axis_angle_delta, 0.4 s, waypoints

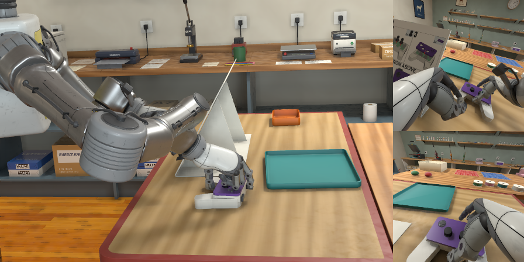R 551 -235 38, 24 43 -87, 86 -50 -1, 54, tips 11 2 134, 16 99 135, 7 47 77, -11 43 69. L 445 -134 115, 19 -67 -72, -96 -27 0, 5, tips 16 -35 134, 17 -65 135, 7 -49 68, -12 -46 60. Base. Camera 172 -1546 553, 21 94 -26, 97 -24 -6

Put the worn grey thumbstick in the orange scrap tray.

right position: -0.6 -1.0 3.0; rotation: 0.89 -0.33 0.32 1.5; gripper: 5.4; thumb: 0.0 0.0 0.0; index: 0.0 0.0 0.0; middle: 0.0 0.0 0.3; ring: 0.0 0.1 0.2
left position: 0.9 3.8 5.8; rotation: 0.07 0.00 -1.00 14.6; gripper: 0.0; thumb: 0.4 -1.3 -0.4; index: 0.2 1.2 -0.4; middle: 0.0 0.0 0.0; ring: 0.0 0.0 0.0
base: 0.0 0.0 0.0
